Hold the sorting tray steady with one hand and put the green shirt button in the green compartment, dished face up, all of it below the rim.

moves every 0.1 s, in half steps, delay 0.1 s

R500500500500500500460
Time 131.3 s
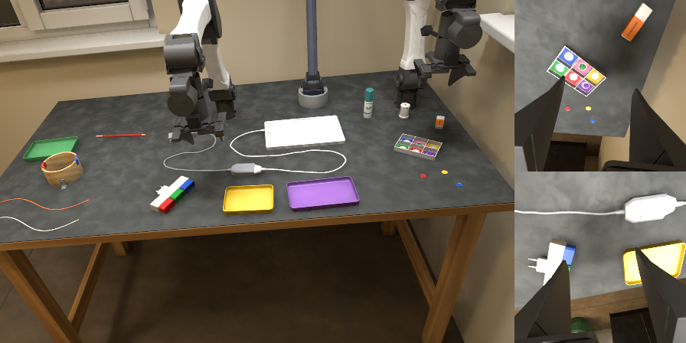C538 R455645472500600500600500494075 L610636506500600500600500496075

R512500502498502498460
R531502507497504493460
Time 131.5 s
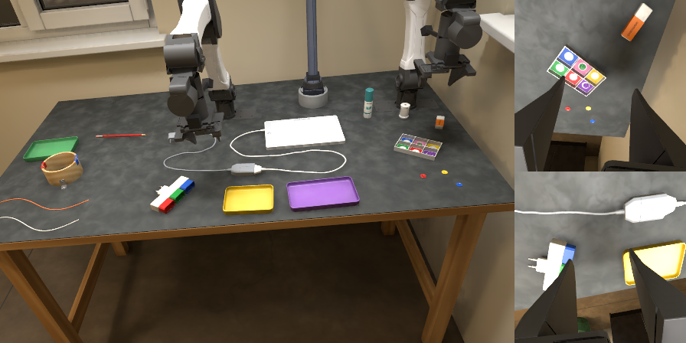C538 R455645472500600500600500494050 L610636506500600500600500496075

R559502511494508489461
R589502516493512483500
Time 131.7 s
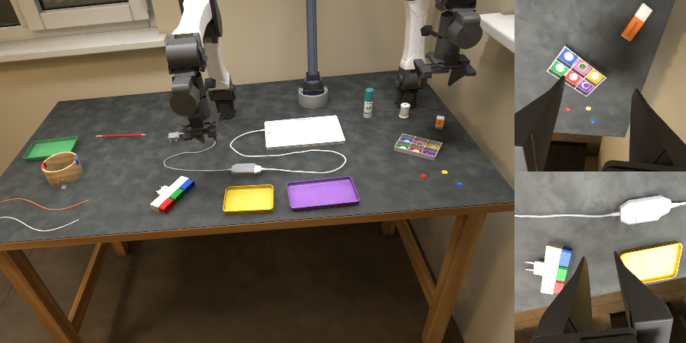C538 R458646473503600499600497493019 L610636506500600500600500496075

R608502519491516480500
R616502522489518478500
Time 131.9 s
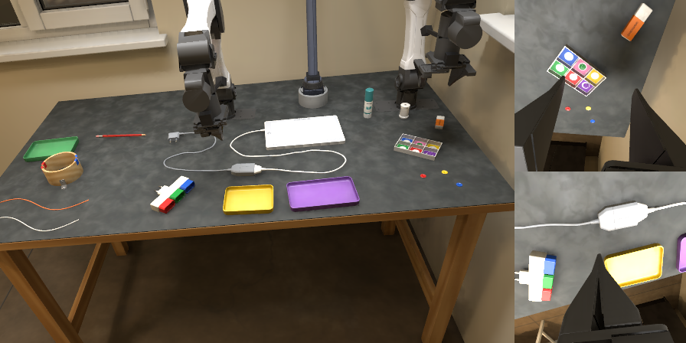C538 R467646475508600496599491489000 L610636506500600500600500496075

R622502525488518476500
R625502528490516476500
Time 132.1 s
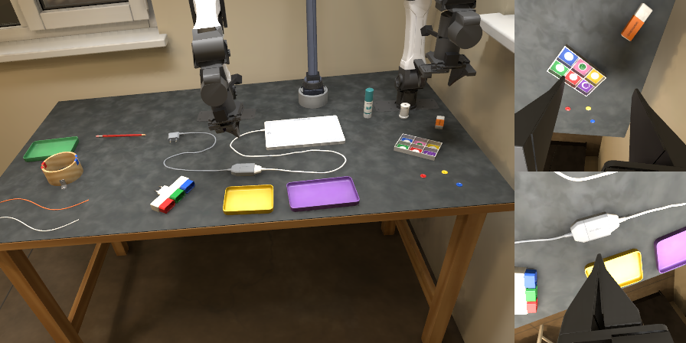C538 R478646477515599492597484484000 L610636506500600500600500496075

R625502528490518476500
R625502528490518476500
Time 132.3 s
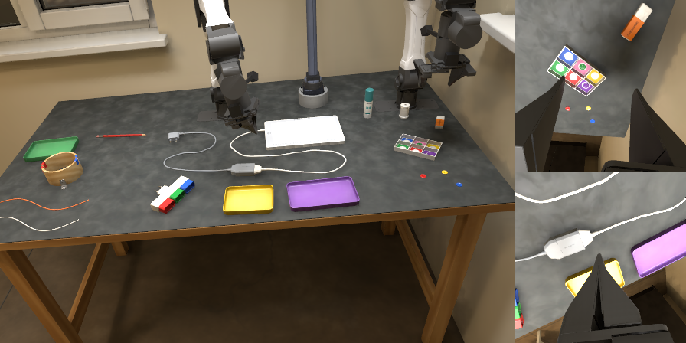C538 R490646480522597487595476480000 L610636506500600500600500496075

R625502530490518476500
R625502530490516476500
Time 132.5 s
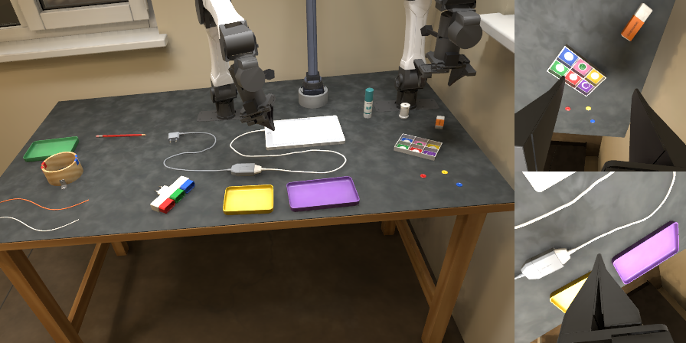C538 R501647482528594482591468475000 L610636506500600500600500496075

R623502532490518476500
R623504532490518476500
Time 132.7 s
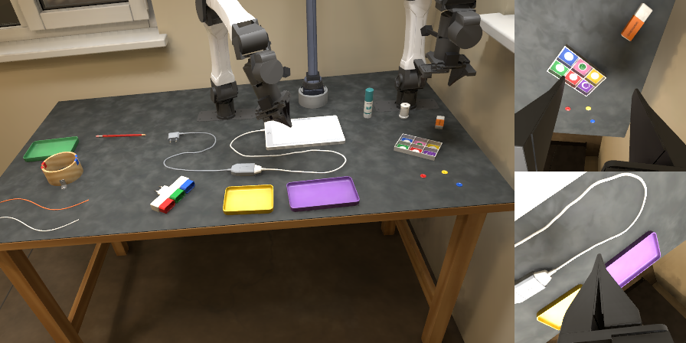C538 R513647485534591478587460472000 L610636506500600500600500496075

R621506531490518476500
R619506529488518476500
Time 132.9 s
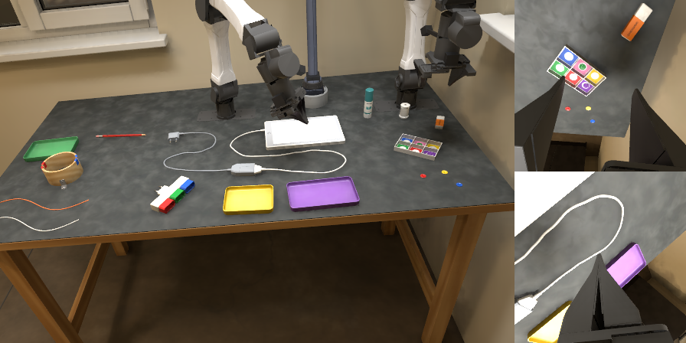C538 R525648488540588473582453468000 L610636506500600500600500496075

R617506527487518478500
R617506527489518478500 L500500500500500500460
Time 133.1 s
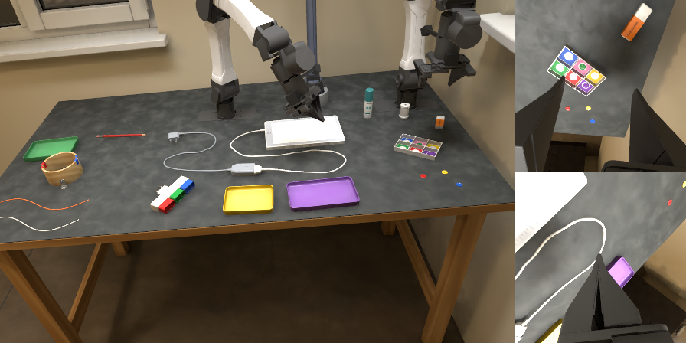C538 R536648491545583467576445466000 L610636506500600500600500496075

R620508525489516478500 L495508493500506500460
R620512525490516476500 L489520480500514500460
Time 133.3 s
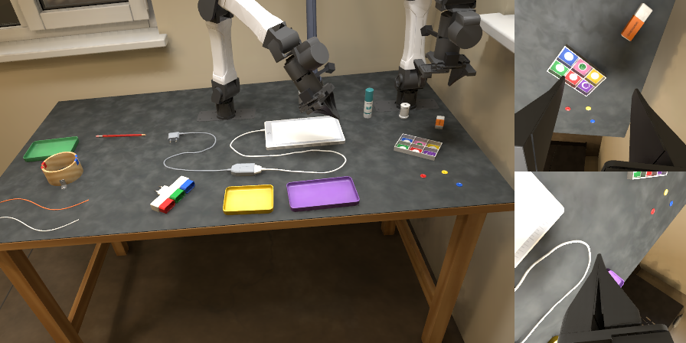C538 R547649494549578462570439464000 L610636506500600500600500496064

R620512523490518476500 L485538467500524500469
R622516523490518476500 L480556458500534500500
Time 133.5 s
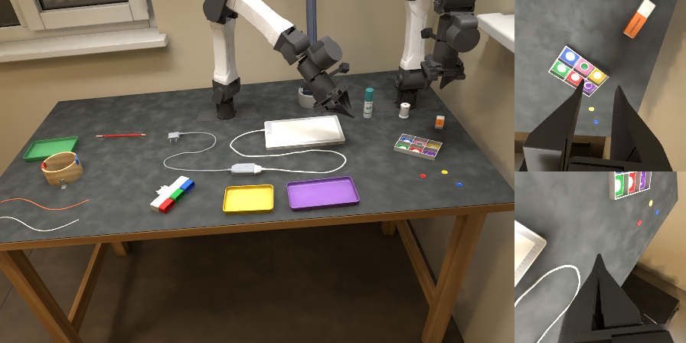C538 R558650496552573456563432463000 L608638504500600500600501491035

R622518519490518476500 L478568458500540500500
R623522517490518476500 L480574458500540500500
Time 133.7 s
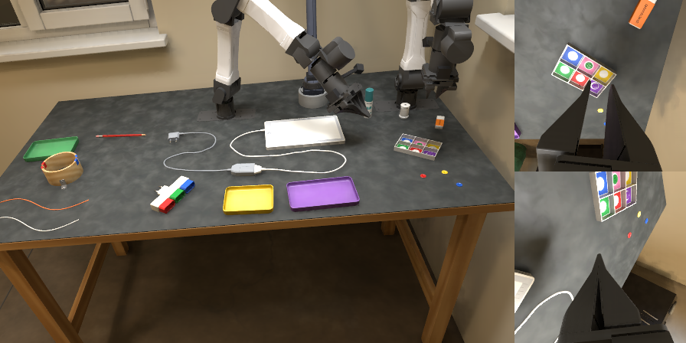C538 R569651499555568451556427461000 L607643500500600500598501479022

R616526510490516476500 L482576463500540500500
R605530504489514478500 L483580467500542500500
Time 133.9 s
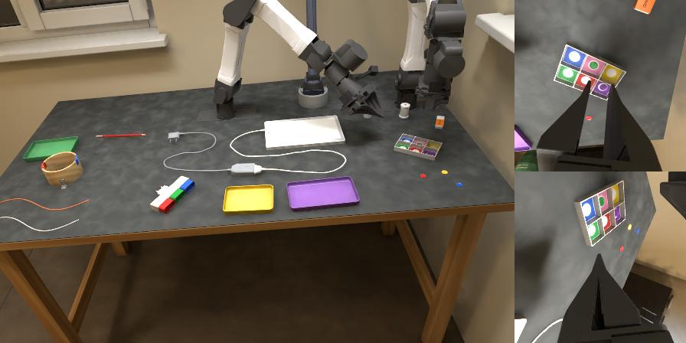C538 R581654500557562446548421461000 L605650496500600501594501467022

R579526498492512485500 L488570476498536500500
R558522495494510489500 L491556482498528500500
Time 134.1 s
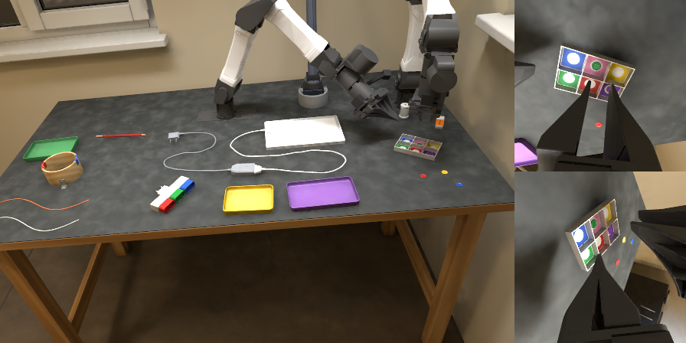C538 R590656500558556441541417462000 L603658494500600501589501455022

R535514495497506491500 L496536489500518500500
L499518496
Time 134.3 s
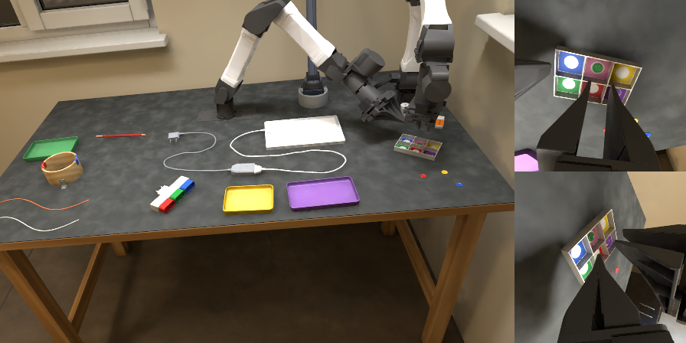C538 R594658500558554439538416462000 L602662492499600500585500448022

R507500497
hold
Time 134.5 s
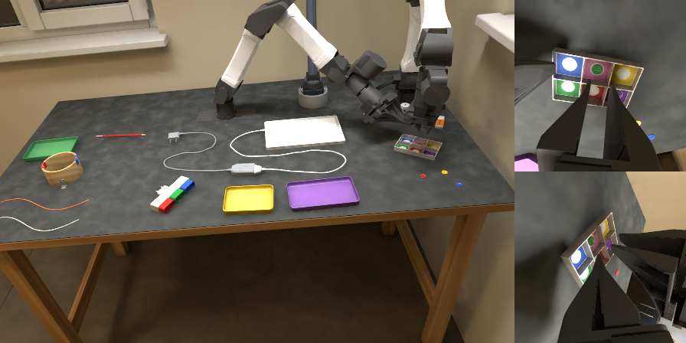C538 R595659500559553439537415462000 L602663492500600500584501446022

hold
R502506498502504498500
R502522500505508497500
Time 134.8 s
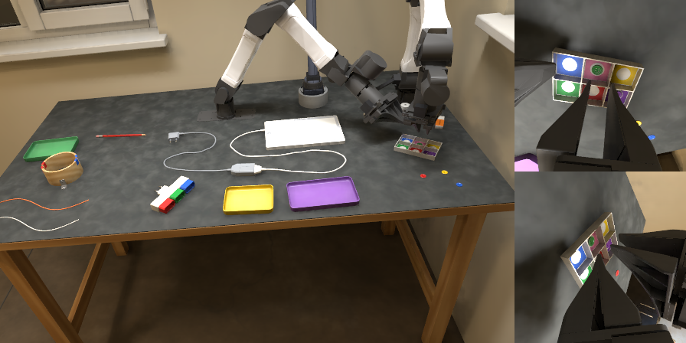C538 R595659500559553439537415462000 L602663492500600500584501446022

R500534502507510495500
R500538502509510495500
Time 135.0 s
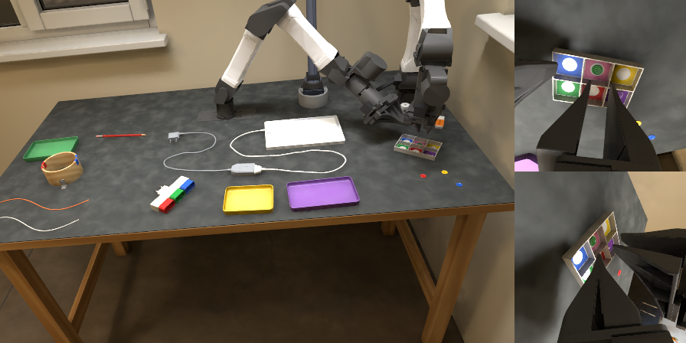C538 R596661500558554439536416460000 L602663492500600500584501446022

R498536502509508497500 L498506500
R498530502 L498514500
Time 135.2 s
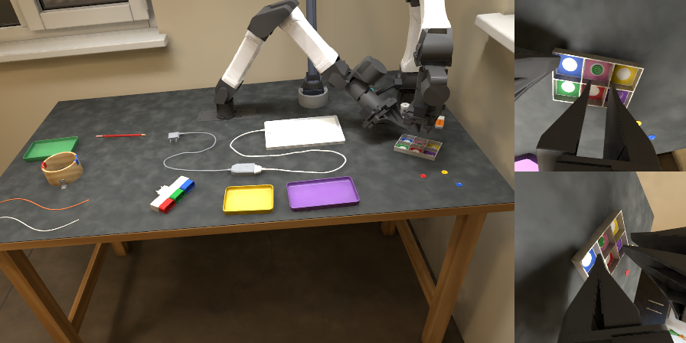C538 R595664501557555438534416457000 L602663492500600500584501446022

R493528503503502505500 L496520501502500498500
R485534506504500511500 L496526501
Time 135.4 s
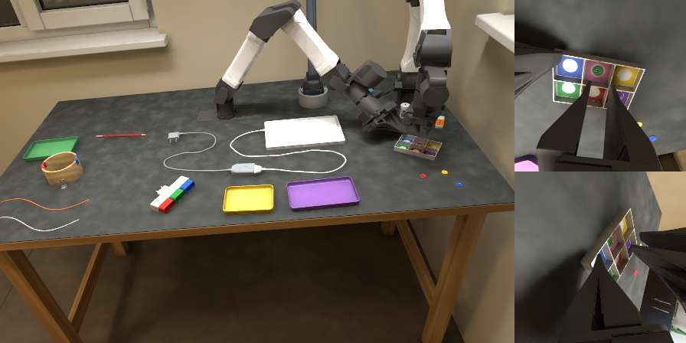C538 R595667501556556439533417454000 L602664492500600501584501446022

R478546509505500517500 L496528501
R470560513506500523500 L498524500502498498500
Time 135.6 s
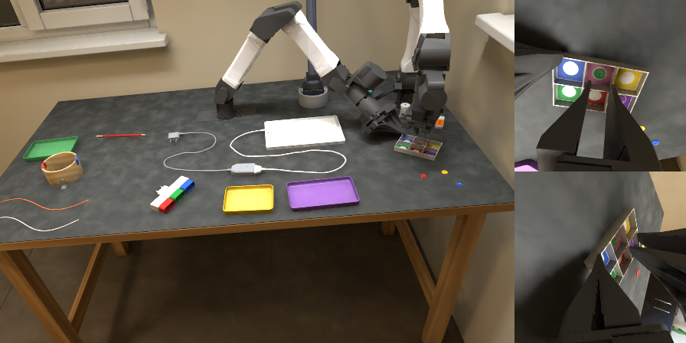C538 R595668501555556439533418454000 L602667492500600502584501446022

R466564513508500526500 L500516498
R465564515508498526500
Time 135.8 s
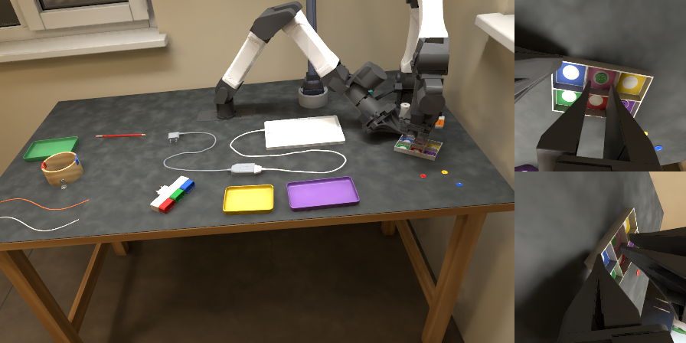C538 R595668501555556439533418454000 L601668492500600502584501446022

hold
hold
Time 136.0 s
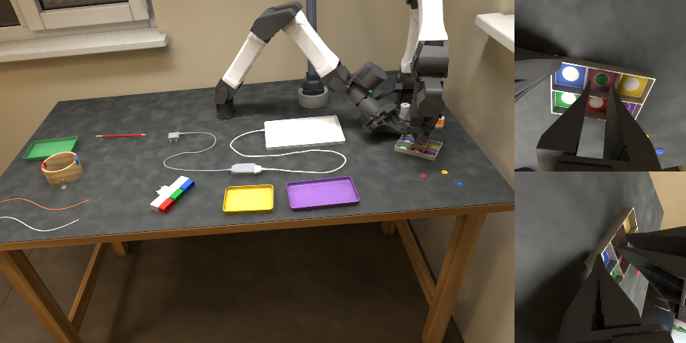C538 R595669501555556438533417454000 L601670492500600503584501446022

L504506499
L506512499498498498500
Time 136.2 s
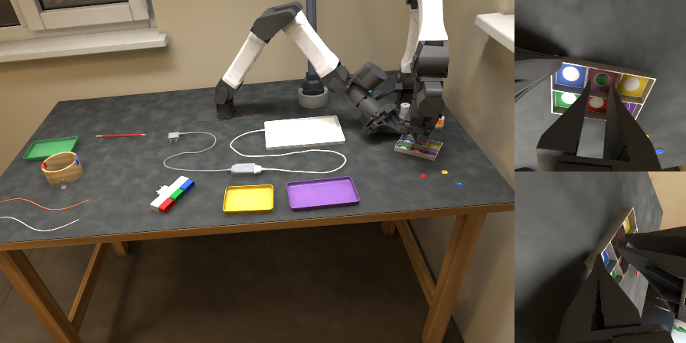C538 R595669501555556438532417454000 L601670492500600503584501446022

L504518499
L502522500
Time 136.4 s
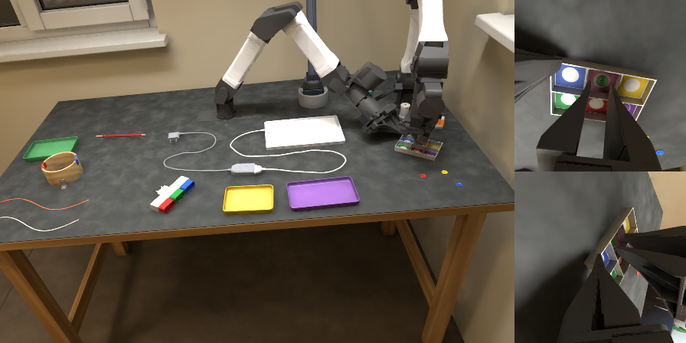C538 R595669501555556438532417454000 L602671492500600502585501447022

L502522500498498500500
L502520500
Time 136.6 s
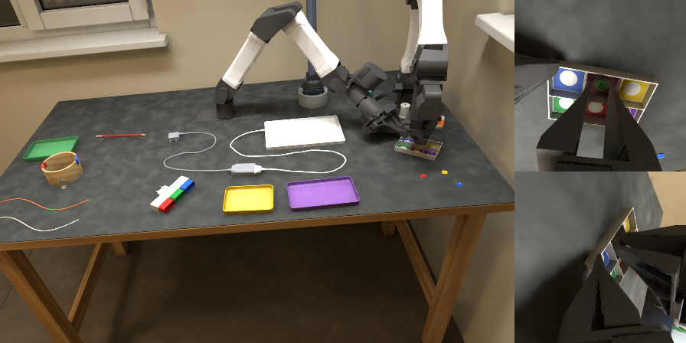C538 R595669501555556438532417454000 L602672492501600502585501447022

hold
hold
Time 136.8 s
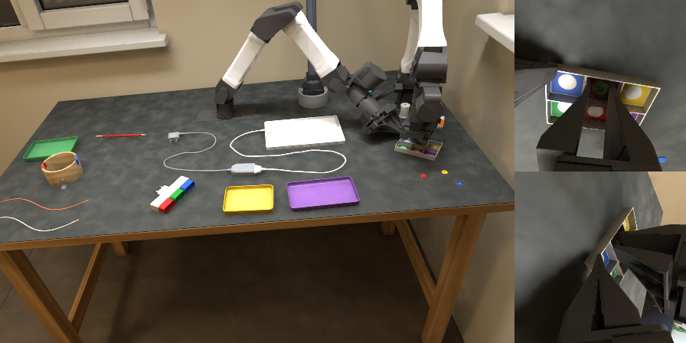C538 R595669501555556438532417454000 L602674492500600502585501447022

L500510498500498500491
hold
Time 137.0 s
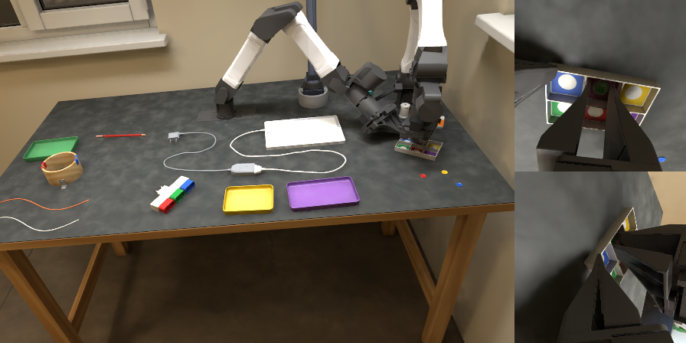C538 R595669501555556438532417454000 L602674492500600502585501447022

hold
L503510496498500498497
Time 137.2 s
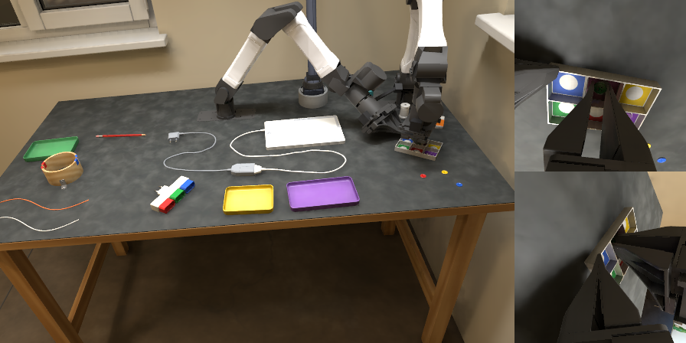C538 R595669501555556438532417454000 L602674493500600502585501447015

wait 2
L501508496
L501496496
L503484496
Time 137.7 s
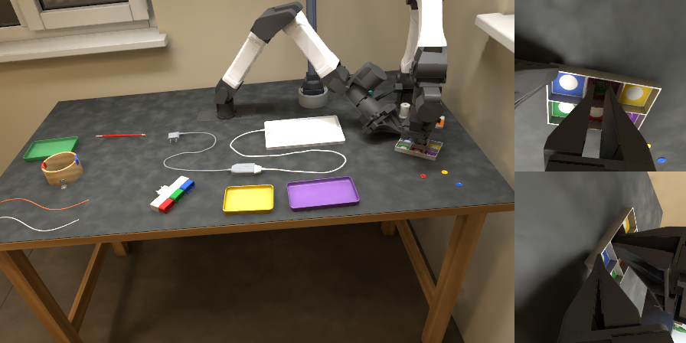C538 R595669501555556438532417454000 L602674493501600502585501447014

L499474496
L493468495
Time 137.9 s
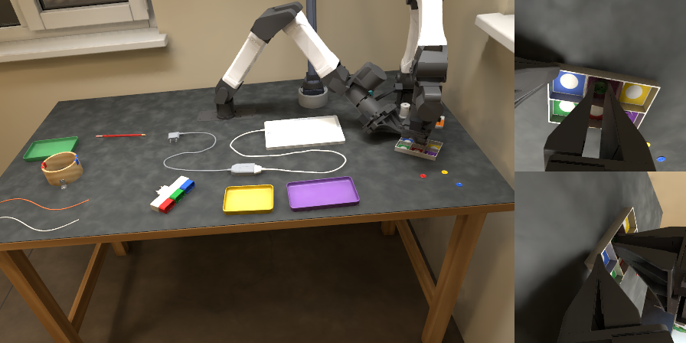C538 R595669501555556438532417454000 L602672493501600502585501447014

L479472493
L465480492
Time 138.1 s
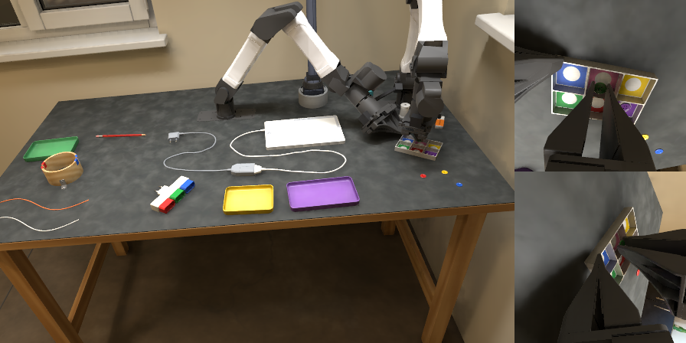C538 R595669501555556438532417454000 L601669492500600502585501447014

L455492493
L453502492
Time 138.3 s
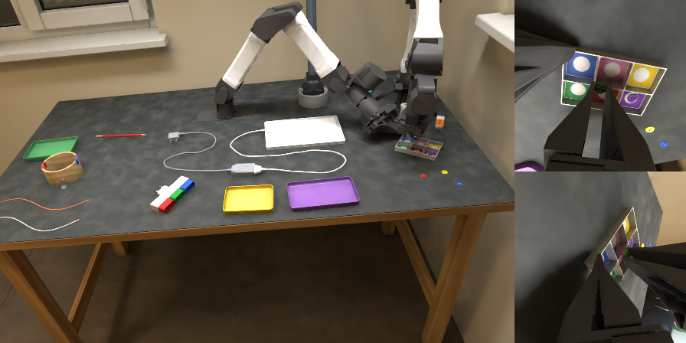C538 R595669501555556438532417454000 L597668491500600501585500447014

L460510494
L472512496
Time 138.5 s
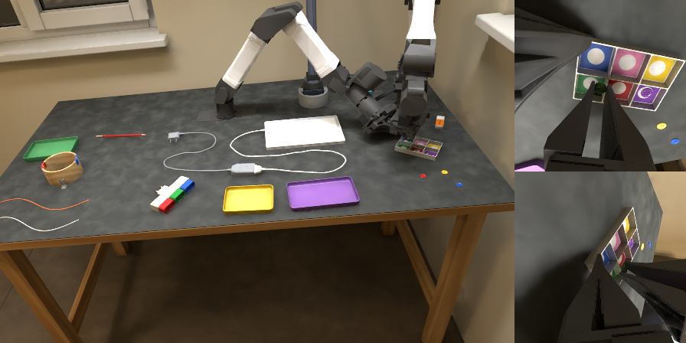C538 R595669501555556438532417454000 L592668491500600502585500447014

L485510496
hold
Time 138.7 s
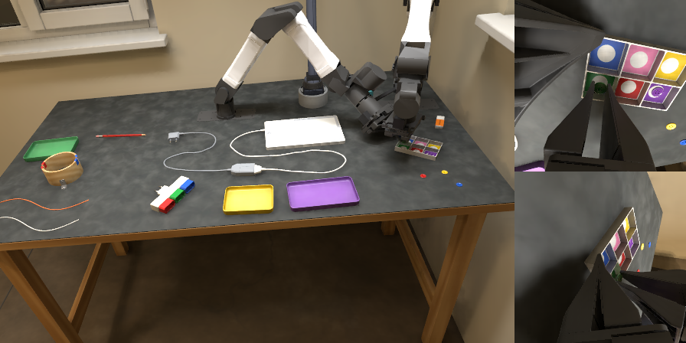C538 R595669501555556438532417454000 L590669490501600502585501447014

hold
L500500498
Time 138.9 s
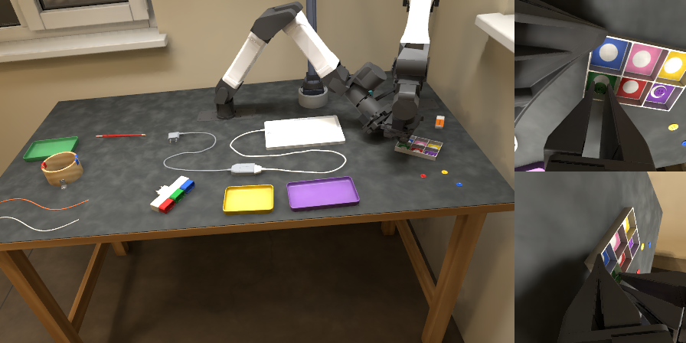C538 R595669501555556438532417454000 L589670490501600502585501447014

hold
L501506494498498500500
L503512492
L503516494
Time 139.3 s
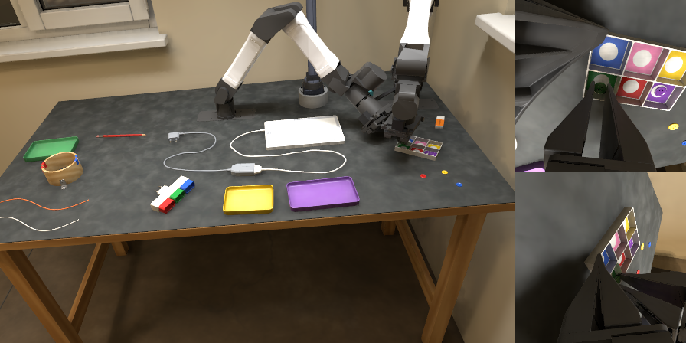C538 R595669501555556438532417454000 L590670490500600502585500447014

L502520498
L502520498
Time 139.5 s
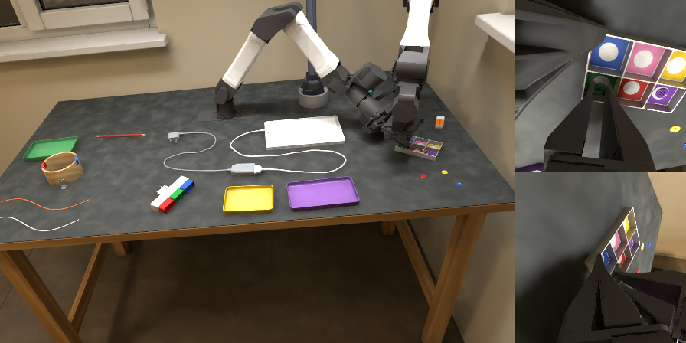C538 R595669501555556438532417454000 L590672490500600502585500448014

L502518498
L500512498
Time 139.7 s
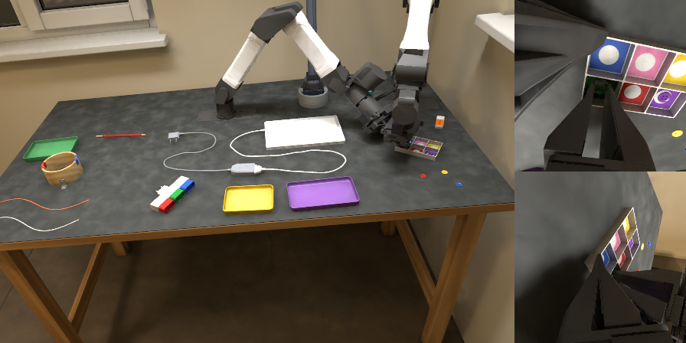C538 R595669501555556438532417454000 L590673490500600502585500448014

hold
hold
L502508498500500500506
